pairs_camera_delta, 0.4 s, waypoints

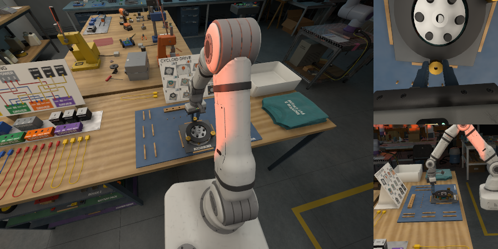R 49 -35 832, 0 65 76, -91 31 -26, 25. Base. Head -6 52. Camera 708, 0 -62 -79

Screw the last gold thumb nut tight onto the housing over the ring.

position x=-1 y=+1 z=+0 rotation rx=-0.1 ry=-0.1 rz=-0.2 grip=+10 | base forward=+0 left=+0 turn_left=+0.0
